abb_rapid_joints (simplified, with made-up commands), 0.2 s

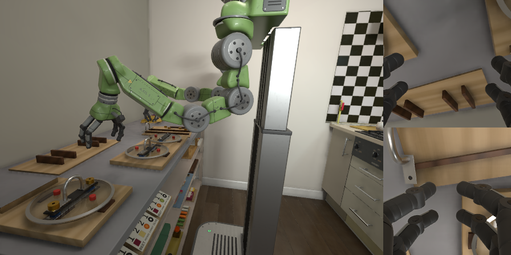R joints 9 16 62 32 53 -138 -135, 598 -279 115, 2 0 -100, -100 3 -2, 22, tips 19 -19 147, 18 18 147, -18 18 147, -18 -19 147. L joints 26 -11 67 70 74 -145 -73, 518 336 150, 32 -13 -94, 39 92 0, 96, tips 18 56 146, 18 -56 146, -18 -55 147, -18 56 147. Torso joints 700. Base. Camera 71 898 344, 20 -96 -22, -98 -21 3
T_ROB_R: MoveAbsJ [9.1,15.8,61.6,31.6,52.7,-138.0,-135.0], v10, fine, tool0;
T_ROB_R: g_MoveTo 21.6;
T_ROB_R: Set_thumb [18.6,-19.2,146.7];
T_ROB_R: Set_index [18.4,18.5,146.7];
T_ROB_R: Set_middle [-18.4,18.3,146.8];
T_ROB_R: Set_ring [-18.4,-18.9,146.9];
T_ROB_L: MoveAbsJ [25.8,-11.1,67.1,70.2,74.2,-145.3,-72.6], v10, fine, tool0;
T_ROB_L: g_MoveTo 95.6;
T_ROB_L: Set_thumb [18.1,56.0,146.3];
T_ROB_L: Set_index [18.4,-55.5,146.5];
T_ROB_L: Set_middle [-18.4,-55.4,146.6];
T_ROB_L: Set_ring [-18.4,55.6,146.7];
Set_torso [699.7];
Set_base [0.0,0.0,0.0];

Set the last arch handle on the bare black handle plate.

T_ROB_R: MoveAbsJ [10.6,22.3,56.1,29.4,51.2,-136.0,-137.6], v150, fine, tool0;
T_ROB_R: g_MoveTo 22.0;
T_ROB_R: Set_thumb [18.6,-19.6,146.6];
T_ROB_R: Set_index [18.4,19.1,146.9];
T_ROB_R: Set_middle [-18.4,18.9,147.0];
T_ROB_R: Set_ring [-18.4,-19.6,147.1];
T_ROB_L: g_MoveTo 95.8;
T_ROB_L: Set_thumb [18.2,55.7,146.2];
T_ROB_L: Set_index [18.4,-55.8,146.4];
T_ROB_L: Set_middle [-18.4,-55.8,146.5];
T_ROB_L: Set_ring [-18.4,55.4,146.6];
